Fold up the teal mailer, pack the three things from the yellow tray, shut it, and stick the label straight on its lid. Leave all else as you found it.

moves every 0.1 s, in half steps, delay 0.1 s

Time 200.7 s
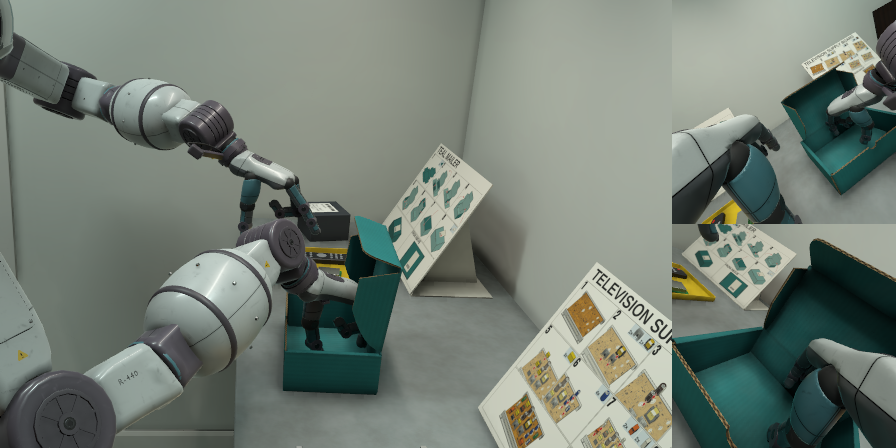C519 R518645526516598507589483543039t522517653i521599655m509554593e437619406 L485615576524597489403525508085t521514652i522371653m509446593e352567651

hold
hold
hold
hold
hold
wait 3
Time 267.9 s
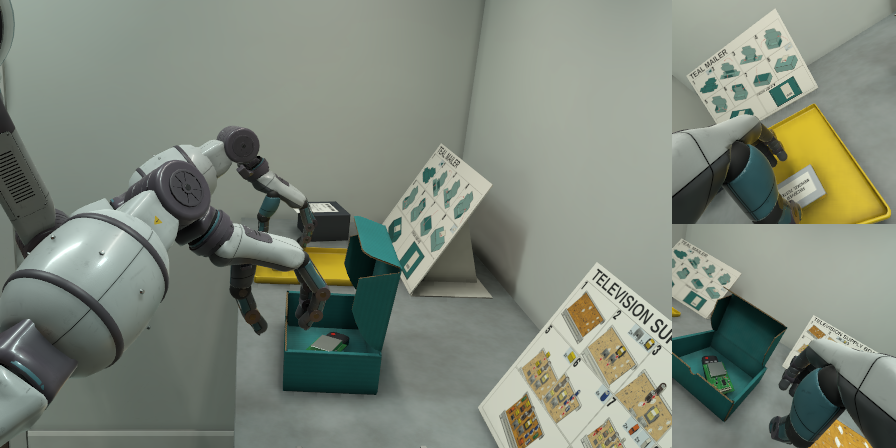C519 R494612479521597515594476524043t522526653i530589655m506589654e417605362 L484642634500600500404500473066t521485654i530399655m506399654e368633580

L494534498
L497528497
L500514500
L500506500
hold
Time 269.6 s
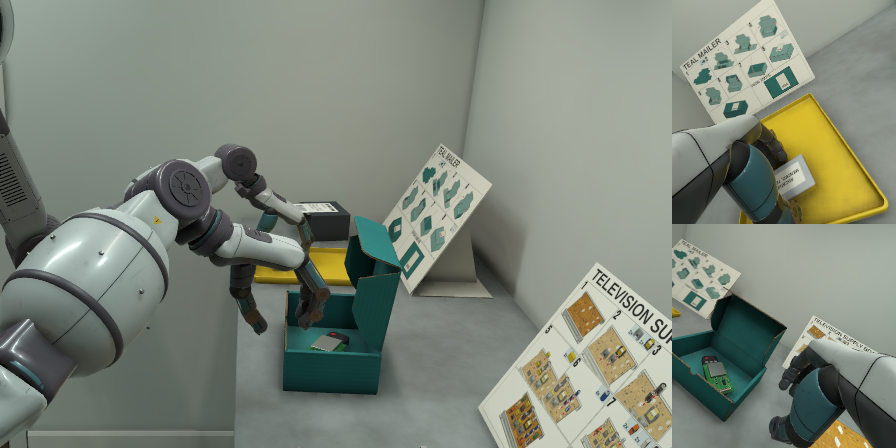C519 R493612479521597515594476524043t522526653i530589655m506589654e417605362 L483651634500600500404500472066t521485653i530399655m506399654e365635577

hold
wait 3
Lt500499500i500501500m500501500
Lt500496500i500505500m500505500
Lt500495500
Li500505500m500505500
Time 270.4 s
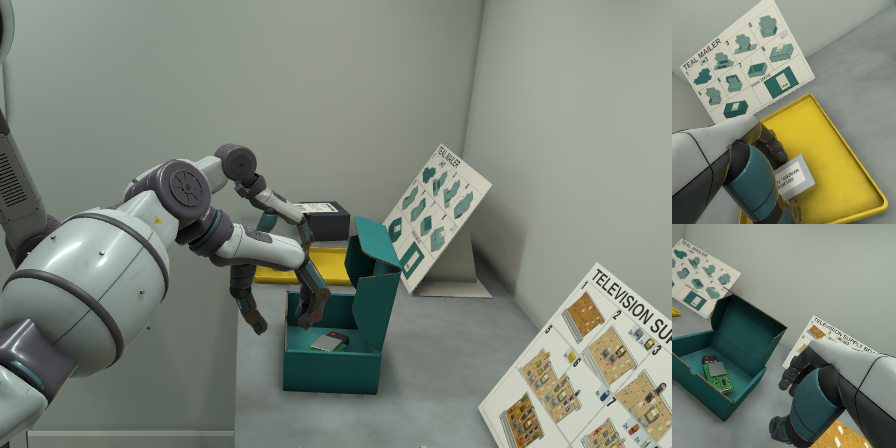C519 R494612479521597515594476524043t522526653i530589655m506589654e417605362 L483651634501600500404501472062t521484654i530402655m506401655e365635577

Lt500496500i500505500m500505500
Lt500496500i500505500m500505500
Lt500496500i500505500m500505500
Lt500500499i500501500m500501500
L500502500t501494499i500503499m500501499
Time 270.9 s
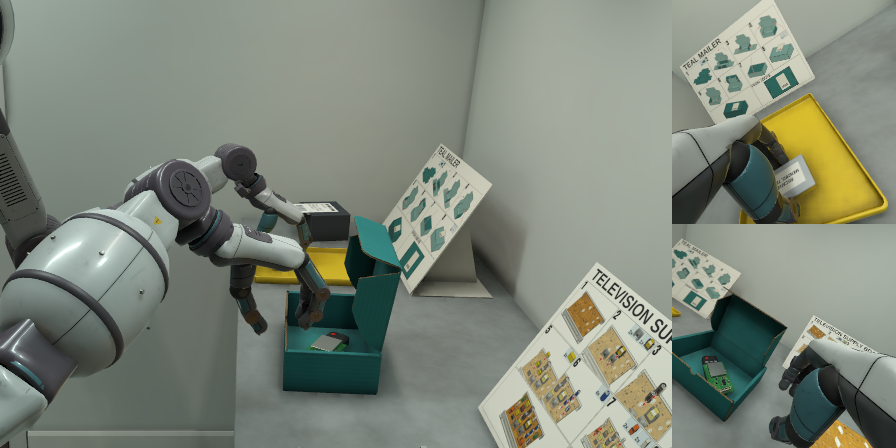C519 R494612479521597515594476524043t522526653i530589655m506589654e417605362 L483651634501600501404501472053t521481653i530408655m506408654e365635577

Lt501488498i500506499m500502499
L500502500t501483498i500509498m500504499
hold
L500502500t501484498i500511498m500506499
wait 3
L500504500500498500500
hold
L500502500500500500500
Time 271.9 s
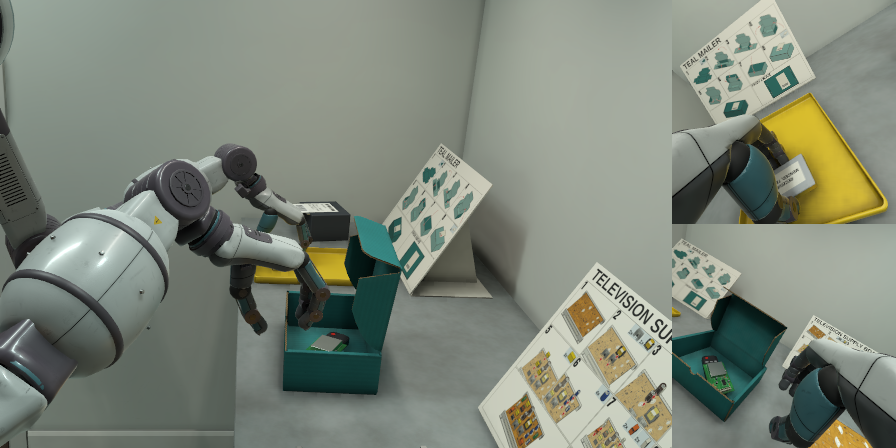C519 R494612479521597515594476524043t522526653i530589655m506589654e417605362 L483651634500600500404500471050t521479653i530409654m506408654e365635577

hold
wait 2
L500488500
L500472500
L502442501
L501424496
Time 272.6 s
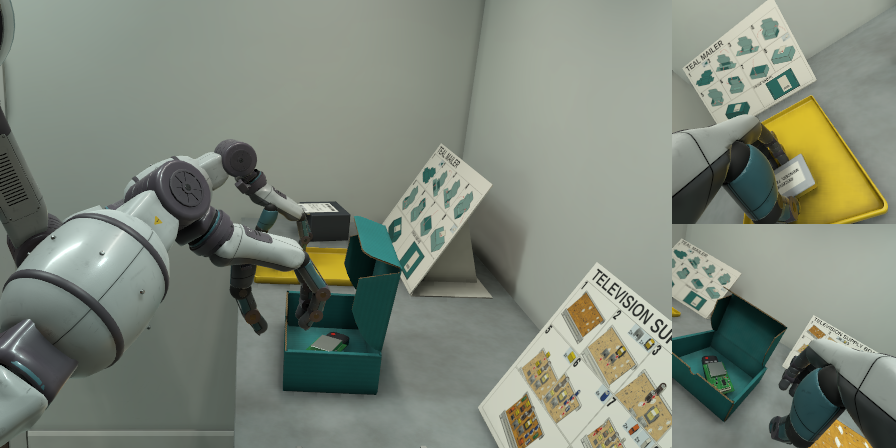C519 R494612479521597515594476524043t522526653i530589655m506589654e417605362 L483646634500600500404500471050t521479653i530409654m506408654e366635578

L503422477500506500500
L503438451499512502500
L506458420499518502500
L508470398499522502500e509508474
L510480387499524502500
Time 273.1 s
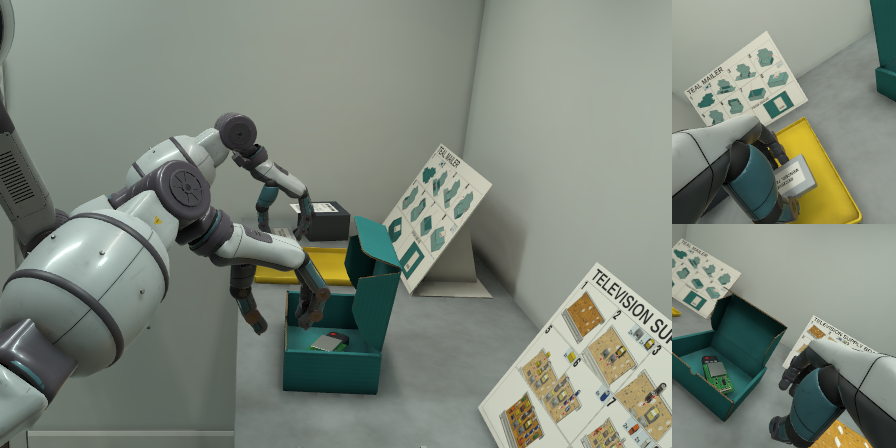C519 R494612479521597515594476524043t522526653i530589655m506589654e417605362 L484631619500600501402500482050t521479653i530409654m506408654e369634578

L511480385499526502500
L511480385500526500500e498502496
L508482385497526500500e493498512
L507482387497526500500e501498506
L508480385497526500500e516500487
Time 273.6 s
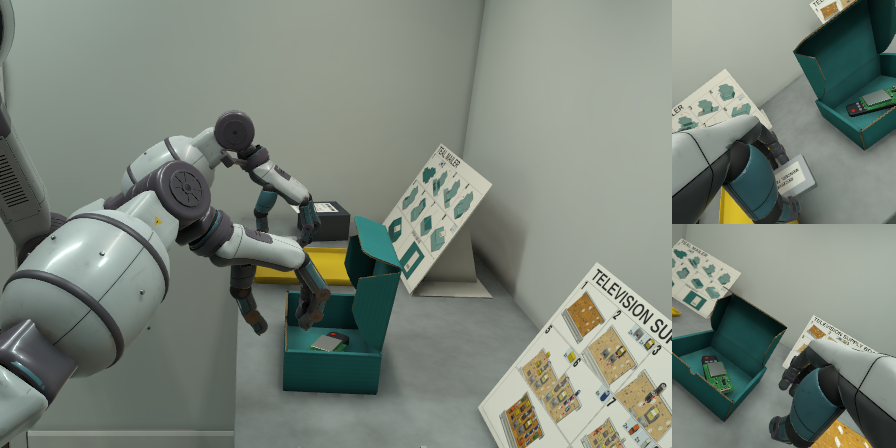C519 R494612479521597514594476524043t522526653i530589655m506589654e417605362 L486626590500600501400500505050t521479653i530409654m506408654e369635576

L511480385497526500500e522500482
L511482385499526502500e517492511
L514490385499526502500e518490512
L515498386497524500500
L516504385497524500500
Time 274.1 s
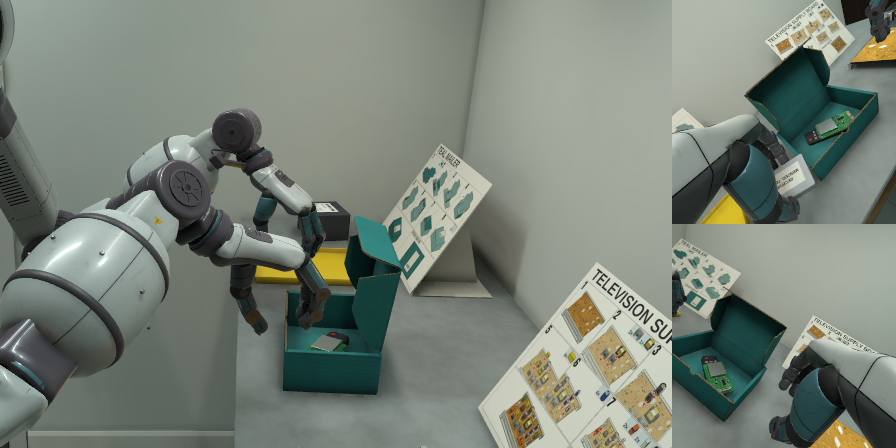C519 R494612479521597514594476524043t522526653i530589655m506589654e417605362 L489623560500600501404499527050t521479653i530409654m506408654e374634575

L521504386497524500500e527492501
L533506393498520499500e537488505
L546510406497514500500e548482508
L563516420497508500500e558480501
L576516435e562472509
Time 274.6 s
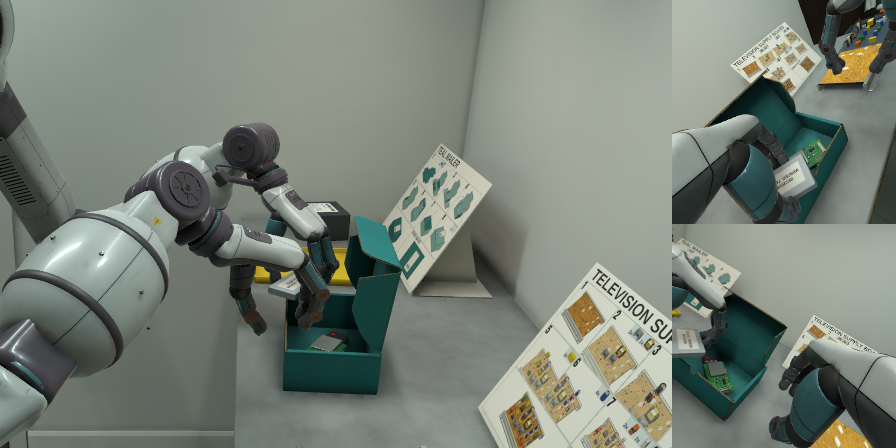C519 R494612479521597514594476524043t522526653i530589655m506589654e417605362 L499625534499600501409499541050t521479653i530409654m506408654e385630575

L571524454e550472515
L557526474e532480511
L530518491e513492503
hold
hold
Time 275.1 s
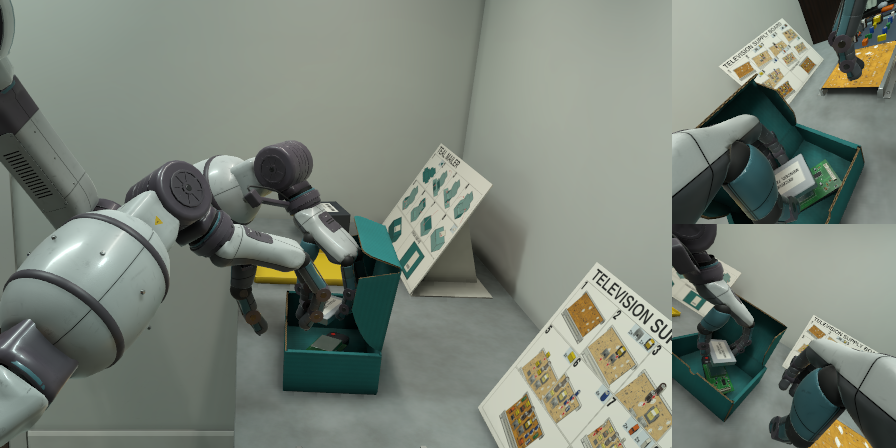C519 R494612479521597515594476524043t522526653i530589655m506589654e417605362 L510630527499600500409499541050t521479653i530409654m506408654e394626576

hold
L503526500
L506550499
L503560500
L502548501
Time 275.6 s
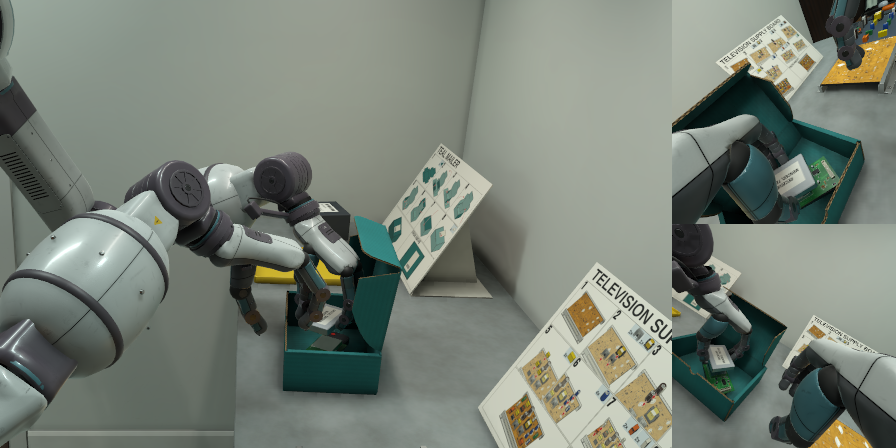C519 R494612479521597515594476524043t522526653i530589655m506589654e417605361 L511638527499600500409499541050t521479653i530409654m506408654e391627575

L500528500
hold
L500500500
hold
hold
L500504500
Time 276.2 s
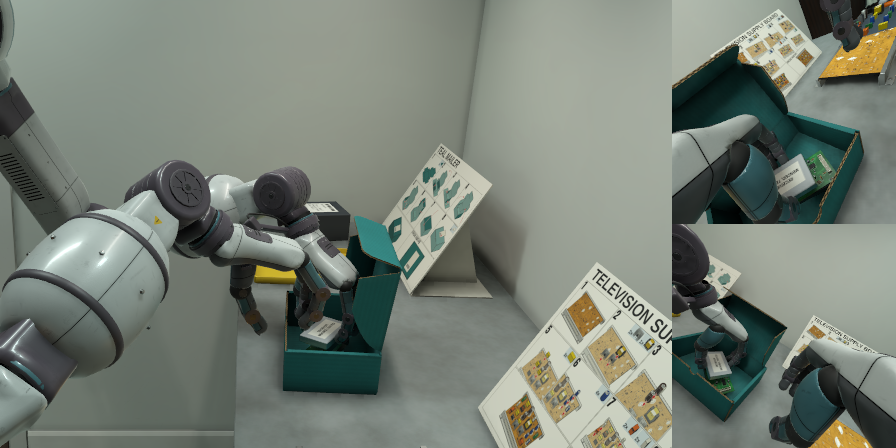C519 R494612479521597515594476524043t522526653i530589655m506589654e417605362 L511641527500600500409500541050t521479653i530409654m506408654e389628575

L500508500
L500512500
L500512500
L500512500
L500512500
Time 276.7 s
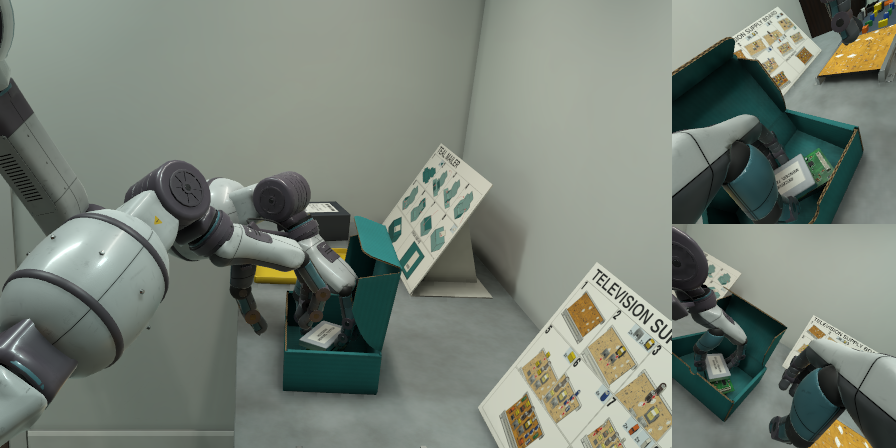C519 R494612479521597515594476524043t522526653i530589655m506589654e417605362 L511644527500600500409500541050t521479653i530409654m506408654e388629575

L500510500
L500500500
hold
hold
hold
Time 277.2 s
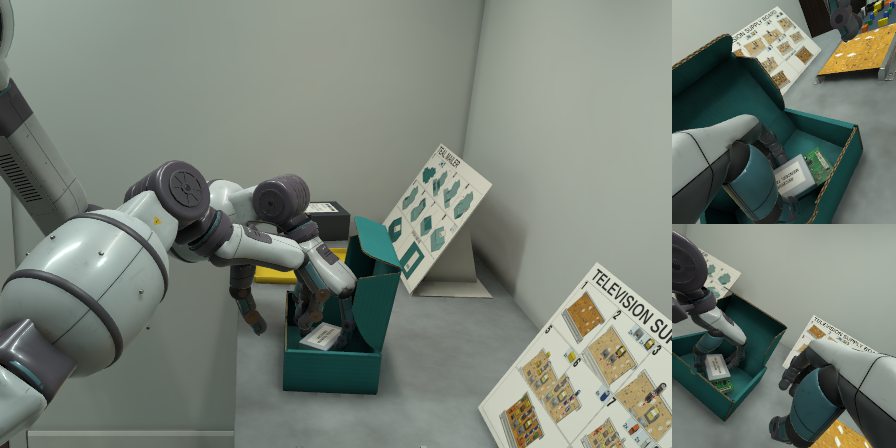C519 R494612479521597515594476524043t522526653i530589655m506589654e417605361 L511645527500600500409500541050t521479653i530409654m506408654e388629575

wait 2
Lt501486498i500508499
L500500500t500494500i500503500m500502500
Lt500501500i500499500m500499500
hold
Li500499500m500499500
Lt500501500i500499500m500499500
Lt500502500i500498500m500497500
Lt500506500i500493500m500493500
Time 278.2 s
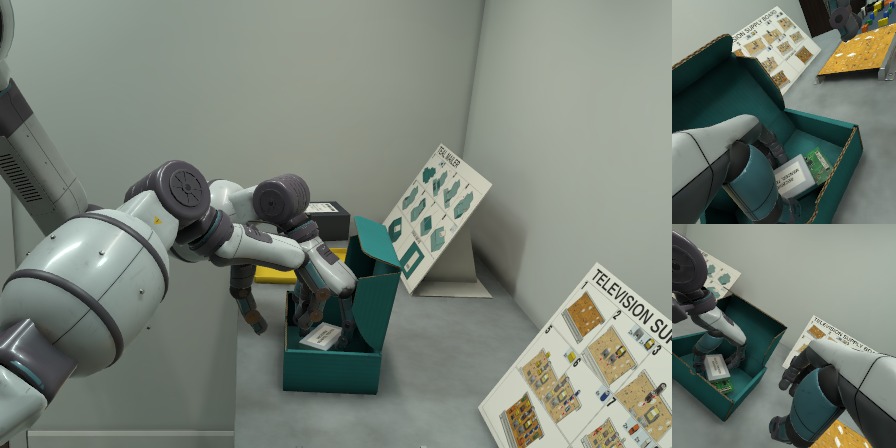C519 R494612479521597515594476524043t522526653i530589655m506589654e417605362 L511645527500600500409500541055t521482653i530407654m506406654e388629575

Li500493500m500493500
Lt500503500i500494500
hold
Lt500499500
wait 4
L497476500
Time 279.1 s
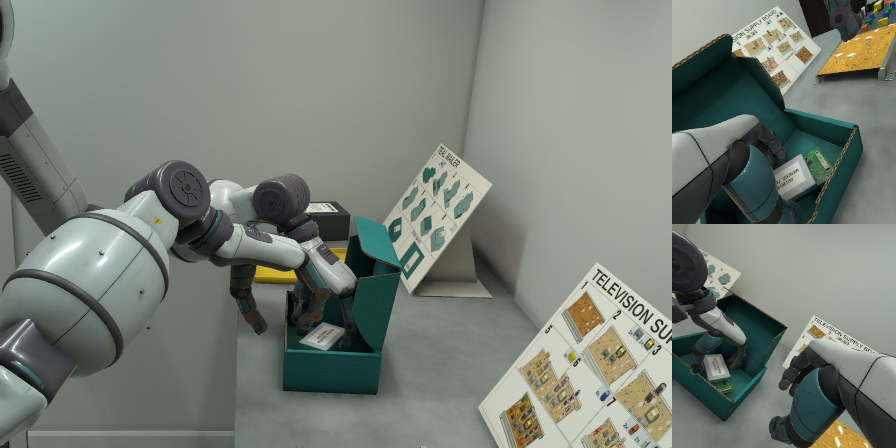C519 R494612479521597515594476524043t522526653i530589655m506589654e417605362 L511645527500600500409500541066t521486653i530399654m505399654e388629575

L492452501
L478434505
L460438511500498500500
L446448526
L434460540
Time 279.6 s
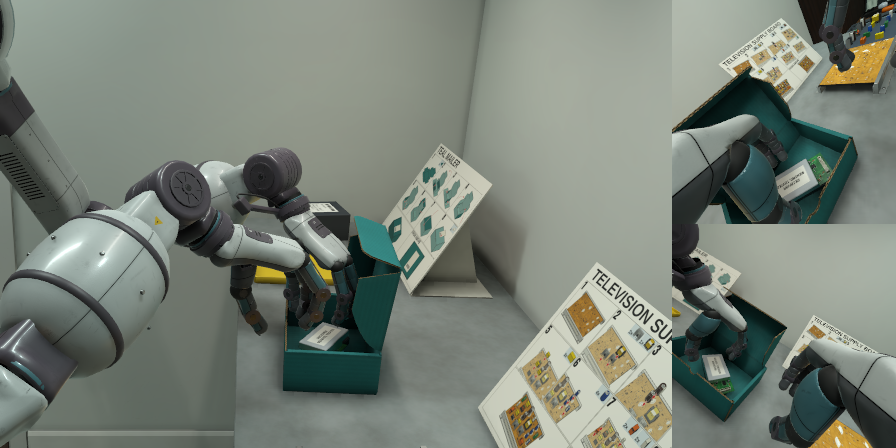C519 R494612479521597515594476524043t522526653i530589655m506589654e417605361 L504630530501600500408501540066t521485653i530399654m505399654e387628579

L429474553
L431486557
L457496540
L482500516
hold
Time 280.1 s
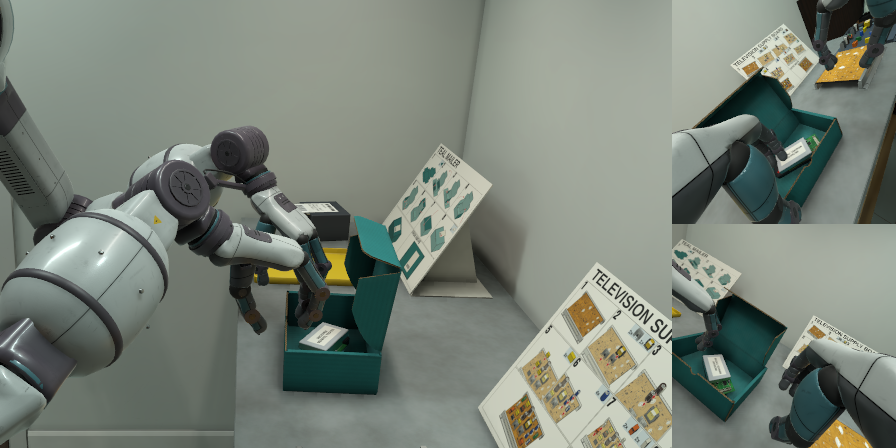C519 R493612479521597515594476524043t522526653i530589655m506589654e417605361 L491627540501600500408501540066t521485653i530399654m505399654e376628588

L501502498
hold
hold
Lt500501500i499498500m500501500
Lt500507501i498491501m500512497
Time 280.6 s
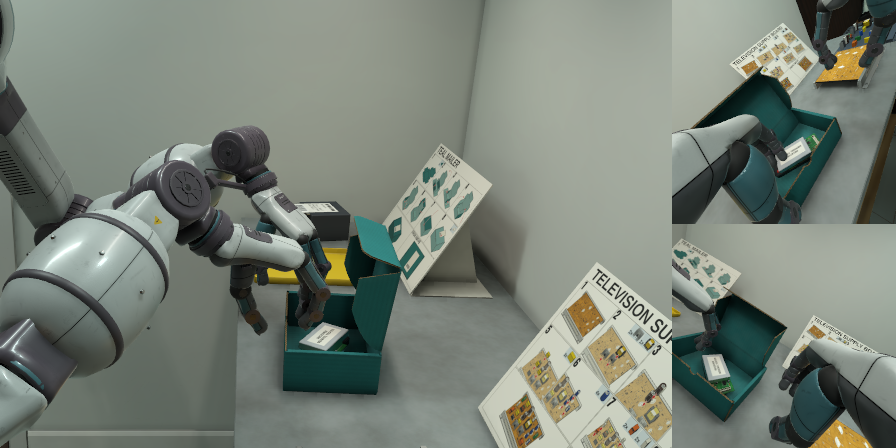C519 R493612479521597515594476524043t522526653i530589655m506589654e417605362 L491627540500600500408500540066t521486653i530399654m505399654e376628588

Lt500517501i495481501m501536475
Lt501520500i494480500m502543452
Lt501520498i494482497m503531447
Lt500513497m502512468
Lt500507498
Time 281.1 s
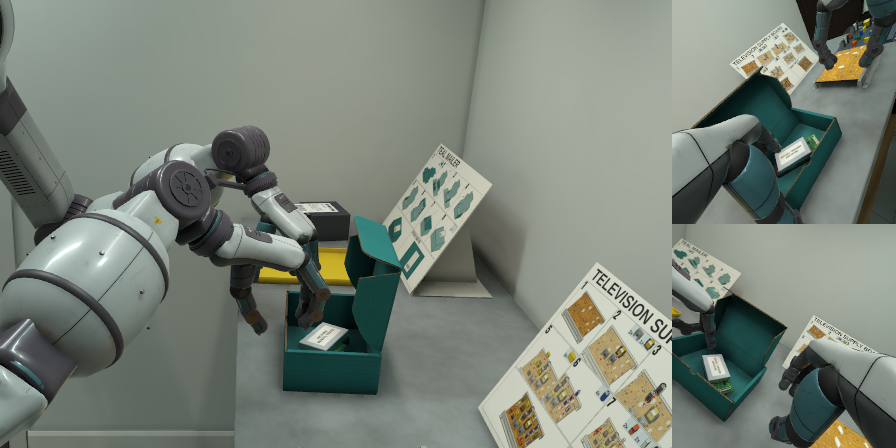C519 R494612479521597515594476524043t522526653i530589655m506589654e417605362 L491627540500600500408500540081t522511653i522374654m508446599e376628587

Lm500500494
hold
hold
R502478535496500505500 L488508511493506489500t500493502i500502501
R503458572494500508500 L477514522485514477500t500489502i500506501
